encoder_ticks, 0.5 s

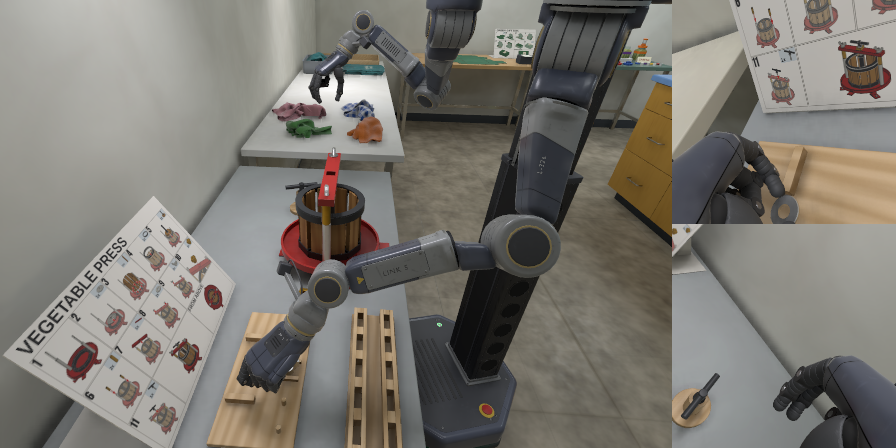R joints 106 48 -58 109 69 -92 -23, 341 -460 363, 0 0 -100, 99 12 0, 46, tips 15 16 124, 24 77 125, 7 77 125, -10 40 66, -22 39 60. L joints 45 34 -69 54 8 -39 52, 587 297 51, 5 -11 -99, -90 -44 0, 12, tips 18 -28 107, 18 -65 109, 6 -45 65, -10 -42 57, -22 -41 52. Torso joints 711. Base. Camera 548 718 666, -17 -82 -55, -98 19 1
3256,2598,1383,3288,2833,997,1784,46,15,16,124,24,77,125,7,77,125,-10,40,66,-22,39,60,2555,2432,1265,2663,2141,1607,2643,12,18,-28,107,18,-65,109,6,-45,65,-10,-42,57,-22,-41,52,711,0,0,2048

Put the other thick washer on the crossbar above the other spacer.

3256,2597,1382,3288,2832,998,1784,46,15,16,124,24,77,125,7,77,125,-10,40,66,-21,39,60,2661,2401,1171,2956,2189,1431,2520,0,17,-31,106,19,-61,106,6,-45,65,-10,-43,57,-21,-41,52,712,0,0,2048
